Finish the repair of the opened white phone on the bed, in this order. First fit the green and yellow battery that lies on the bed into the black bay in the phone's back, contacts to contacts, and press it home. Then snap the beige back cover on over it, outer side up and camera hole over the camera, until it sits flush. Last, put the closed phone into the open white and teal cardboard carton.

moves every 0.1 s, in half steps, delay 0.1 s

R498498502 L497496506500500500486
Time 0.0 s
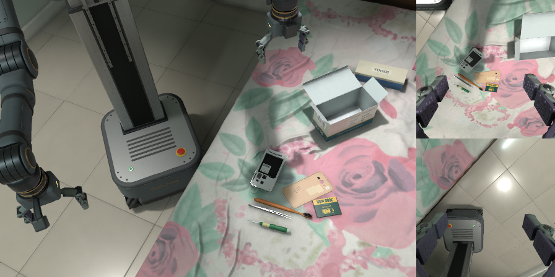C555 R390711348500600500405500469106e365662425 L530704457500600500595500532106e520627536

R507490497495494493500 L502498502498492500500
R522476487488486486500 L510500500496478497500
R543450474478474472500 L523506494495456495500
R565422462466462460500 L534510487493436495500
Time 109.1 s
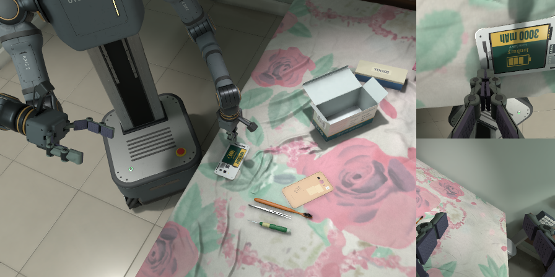C555 R427664362592513464474450417106e357718432 L490796454500600500453500412000e469735532

L500498502500334500500
L500498502500334498500
L500498502500332498500
L500498502500332498500
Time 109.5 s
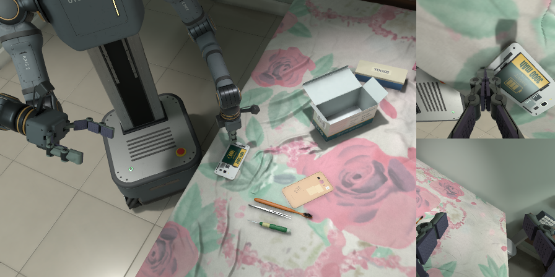C555 R427664362592513464474450417106e357718432 L490796453500600500539500408000e469735532

L500498502500332500500
L498498500498332500500
L500498500498332500500
L500498500500334500500
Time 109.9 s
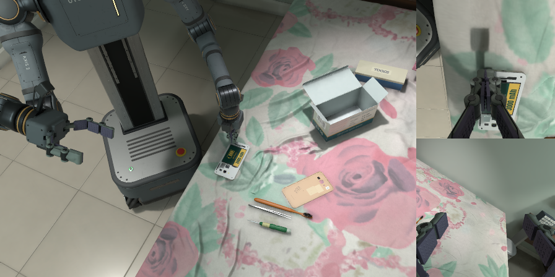C555 R427664362592513464474450417106e357718432 L490796454500600500596500474000e469735532

L500498502500334500500
L500498502500334500500
L498498502500332500500
L498498502500332500500
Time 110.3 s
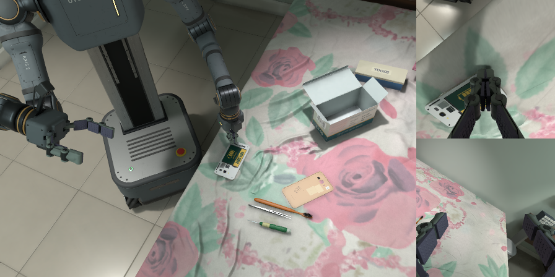C555 R427664362592513464474450417106e357718432 L490796453500600500581500559000e469735532

L498498500500332500500
L500498500500332500500
L500498500500332500500
L500498502500332500500
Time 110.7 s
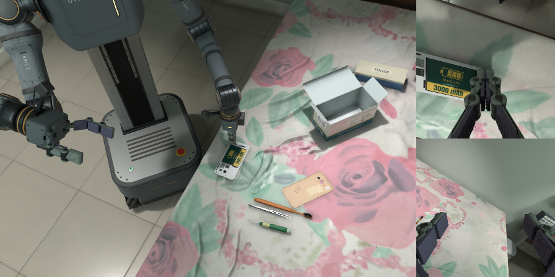C555 R427664362592513464474450417106e357718432 L490796453500600500504500600000e469735532

L500498502500332498500
L500498502500334498500
L500498502500334498500
L498500500498342500500
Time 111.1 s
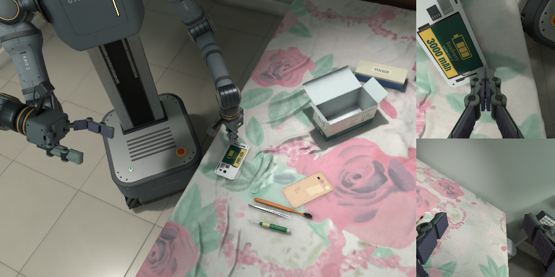C555 R427664362592513464474450417106e357718432 L490796454500600500432500574000e469735532

L498504500498382500500
L498510502500438500500
L500510502500520500500
L500506502500588500500
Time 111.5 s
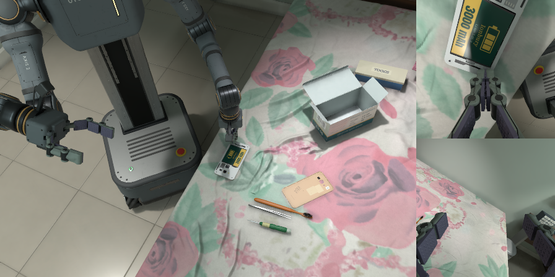C555 R427664362592513464474450417106e357718432 L490797453500600500400500502000e468735532

L500504502500634500500
L500504502500656500500
L500504502500666500500
L498504502500668500500
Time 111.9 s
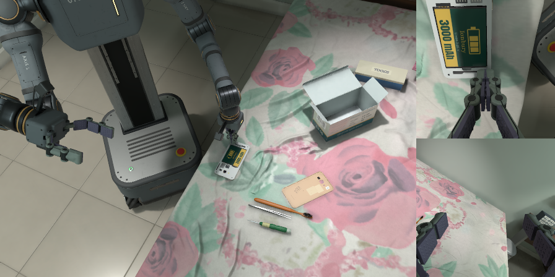C555 R427664362592513464474450417106e357718432 L490797453500600500410500544000e468735532

L498504502502670500500
L497504504502670500500
L497504504502670500500
L497504504502670500500
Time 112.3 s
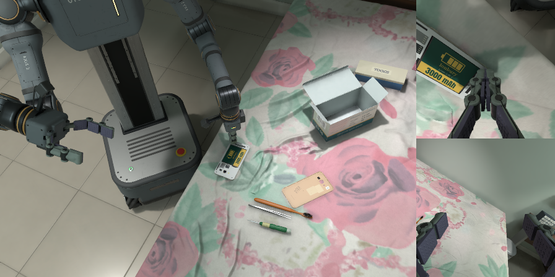C555 R427664362592513464474450417106e357718432 L490797453501600500489500599000e468735531

L499504504502670500500
L499504504502670500500
L499504504502670500500
L499504504502670500500
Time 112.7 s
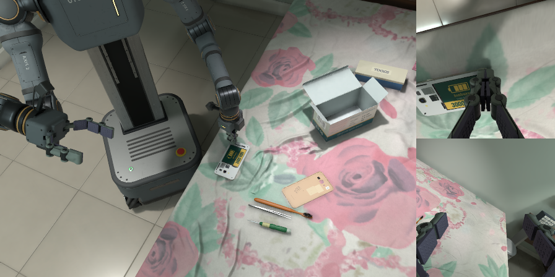C555 R427664362592513464474450417106e357718432 L490797453500600500571500571000e468735531

L499504504502670500500
L499504504502670500500
L499504504502670500500
L499504504500670500500
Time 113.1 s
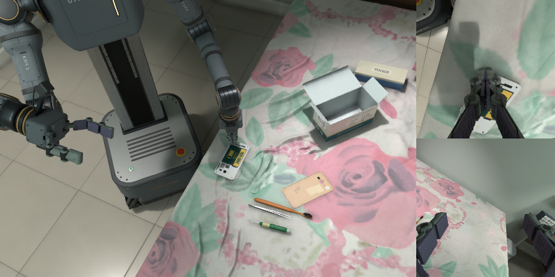C555 R427664362592513464474450417106e357718432 L490797453500600500599500489000e468735531

L499504504500670500500
L499504504500670500500
L499504504500670500500
L499504504500670498500
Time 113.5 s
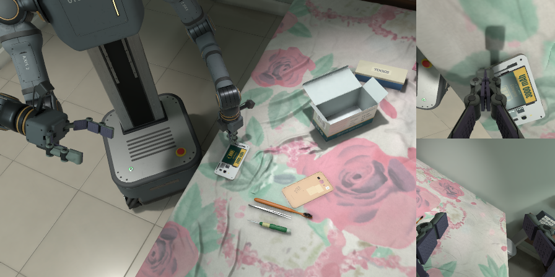C555 R427664362592513464474450417106e357718432 L490797453500600500553500415000e468735531

L501504504500670498500
L501504504500670498500
L501504504502670500500
L501504504502660500500
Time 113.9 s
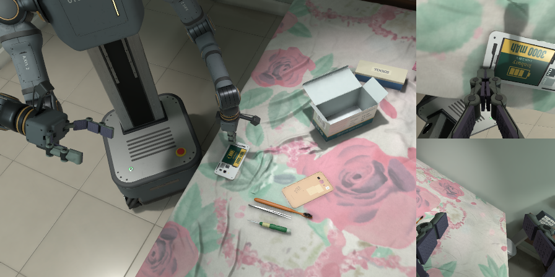C555 R427664362592513464474450417106e357718432 L490797453500600499467500406000e468735532

L501504504502620500500
hold
hold
hold
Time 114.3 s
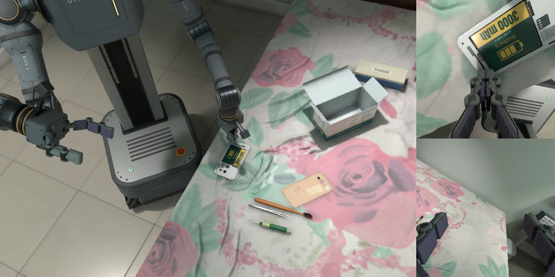C555 R427664362592513464474450417106e357718432 L490797453500600500414500449000e468735531

hold
hold
L499498504
L499492504500494500500
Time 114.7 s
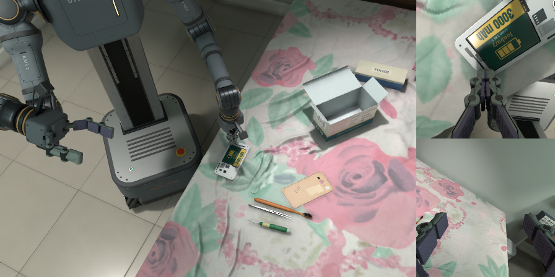C555 R427664362592513464474450417106e357718432 L490797453500600500412500453000e468735531

L499492504500452500500
L500492502500404500500
L500494502500364500500
L500496502500344498500
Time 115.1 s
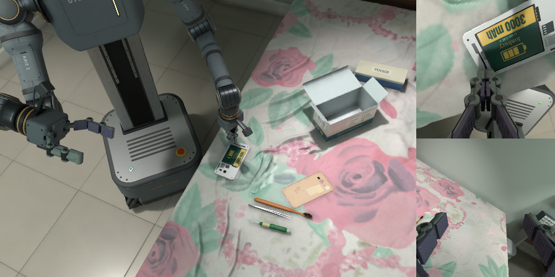C555 R427664362592513464474450417106e357718432 L490797454500600500428500430000e469735532

L500498500500336498500
L500498500500334500500
L500498500500334500500
L500498502500332500500
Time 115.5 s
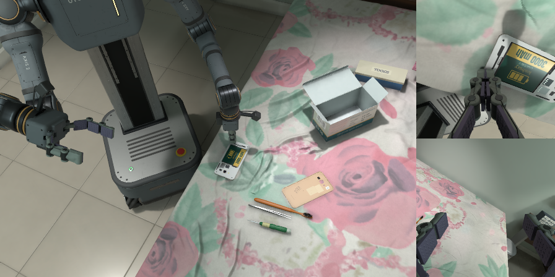C555 R427664362592513464474450417106e357718432 L490796453500600500507500400000e469735532

L500498502500332500500
L498498502500332500500
L498498500500332500500
L500498500500334498500
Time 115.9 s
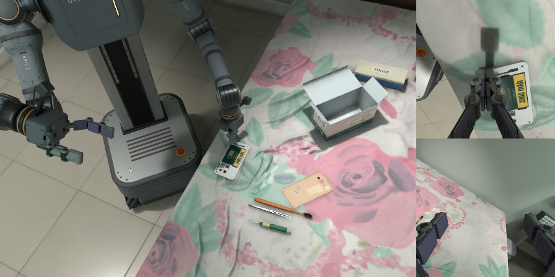C555 R427664362592513464474450417106e357718432 L490796454500600500582500443000e469735532

L500498500500334498500
L500498502500334500500
L498498502500332500500
L500498502500332500500
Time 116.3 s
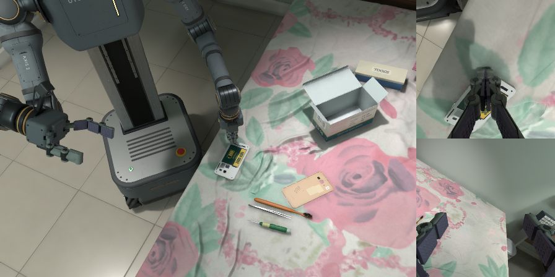C555 R427664362592513464474450417106e357718432 L490796453500600500596500529000e469735532

L500498502500332500500
L500498500500332500500
L500498500498332500500
L500498500500332498500
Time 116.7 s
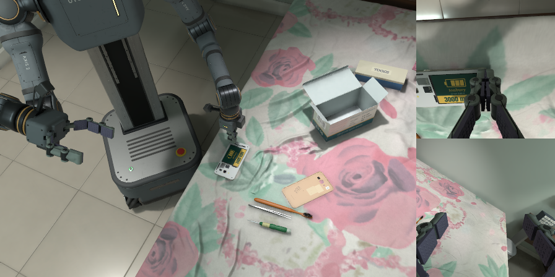C555 R427664362592513464474450417106e357718432 L490796454500600500547500588000e469735532

L498498502500332498500
L498498502500334500500
L498500502498334500500
L500498502498334500500
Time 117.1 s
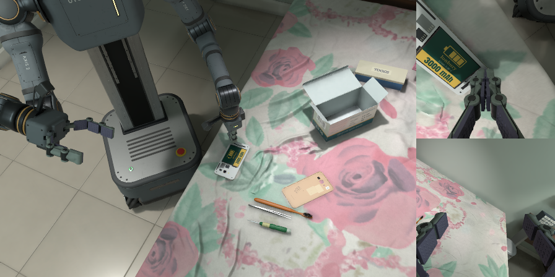C555 R427664362592513464474450417106e357718432 L490796453500600500451500587000e469735532

L500498502500332500500
L500498500500340500500
L500504500500382500500
L500510500500438500500
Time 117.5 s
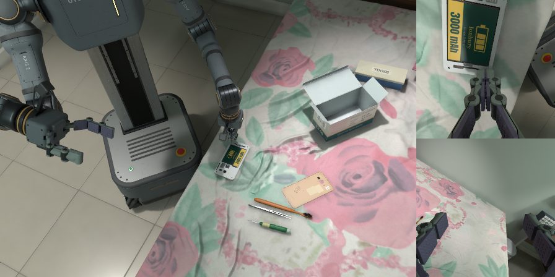C555 R427664362592513464474450417106e357718432 L490796454500600500402500518000e469735532

L500510502500520500500
L498506502500588500500
L498504502500636500500
L498504502500658500500
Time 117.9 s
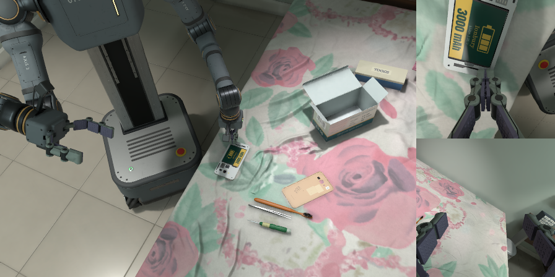C555 R427664362592513464474450417106e357718432 L490797453500600500403500526000e469735531

L498504502500666500500
L497504504500668500500
L497504504500668500500
L497502504502670500500
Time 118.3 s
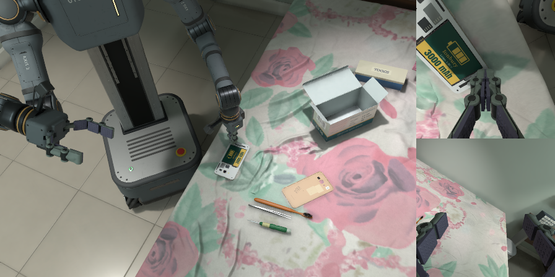C555 R427664362592513464474450417106e357718432 L491797453500600500457501590000e468735531

L497502504502670500500
L497502506502670500500
L499504506502670500500
L499504506502670500500
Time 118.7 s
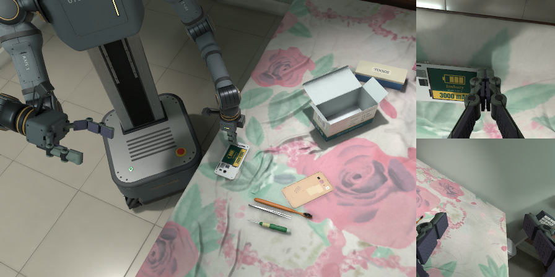C555 R427664362592513464474450417106e357718432 L490797453500600499544500590000e468735532

L499504504502670500500
L499504504502670500500
L501502504502670498500
L501502504500670498500
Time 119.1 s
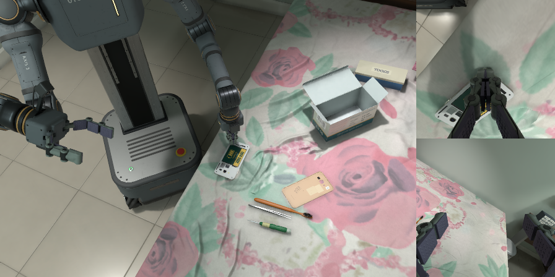C555 R427664362592513464474450417106e357718432 L490797453500600500598500522000e468735531

L501502504500670498500
L501502504500670500500
L501502504500670500500
L500502502500670500500
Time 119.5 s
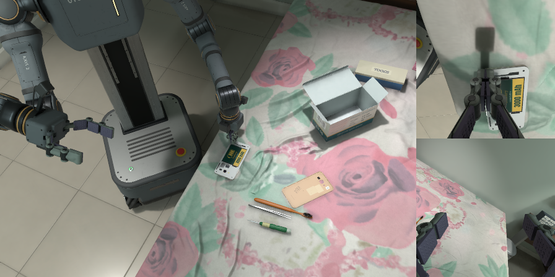C555 R427664362592513464474450417106e357718432 L490797453500600500578500437000e468735532

L500502502500670498500
L500502502500668498500
L500502502500668500500
L500502502500670500500
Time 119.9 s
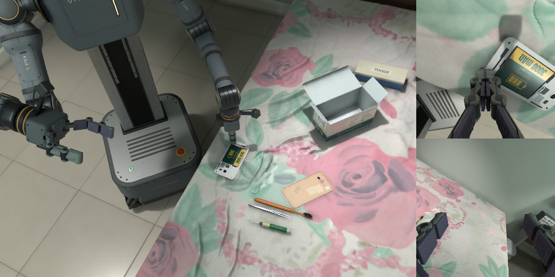C555 R427664362592513464474450417106e357718432 L490797454500600500511500401000e468735532

L500502500500670500500
L500502500500662500500
L500502500500620500500
L498502500500572500500
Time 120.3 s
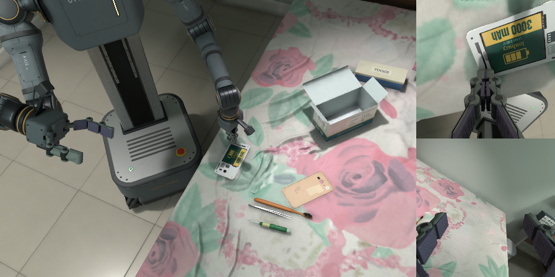C555 R427664362592513464474450417106e357718432 L490797454500600500423500436000e468735532

hold
hold
hold
hold
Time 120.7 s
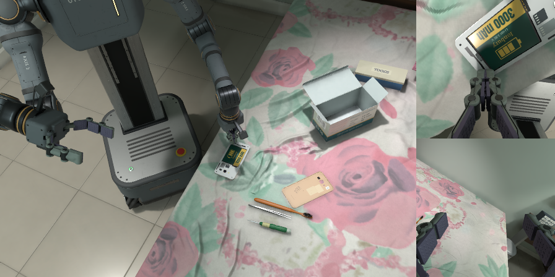C555 R427664362592513464474450417106e357718432 L490797453500600500412501453000e468735531

L500498502
L499492504500494500500
L501492504500452500500
L500492502500402500500
L500496502500364500500
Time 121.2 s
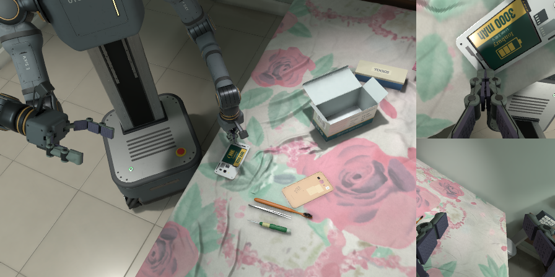C555 R427664362592513464474450417106e357718432 L490797454500600500412500452000e468735532

L500496500500344500500
L500498502500336500500
L500498502498334500500
L500498502498332500500
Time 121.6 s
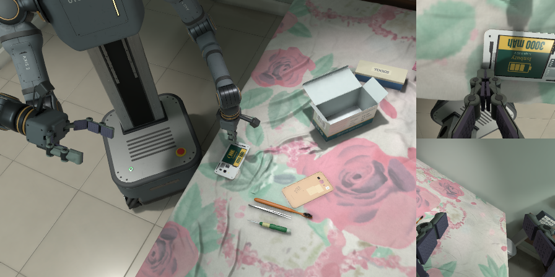C555 R427664362592513464474450417106e357718432 L491797454500600500474500404000e469735532

L500498500500332500500
L500498500500332500500
L500498500500332500500
L498498502500334500500
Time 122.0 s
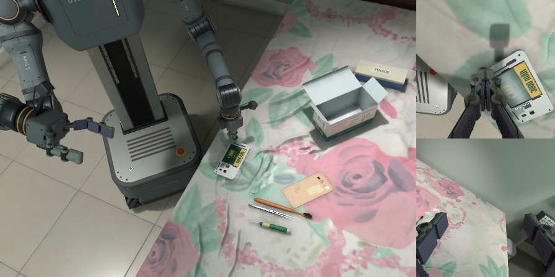C555 R427664362592513464474450417106e357718432 L491797454500600500559500419000e469735532

L498498502500334500500
L498498502500334500500
L500498502500332500500
L500498500500332500500
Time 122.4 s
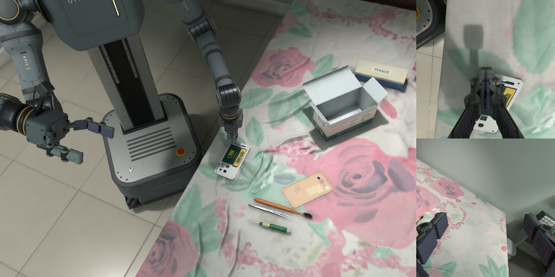C555 R427664362592513464474450417106e357718432 L490796454500600500599500484000e469735532

L500498500500332500500
L500498500500332500500
L500498502500332500500
L500498502500332500500
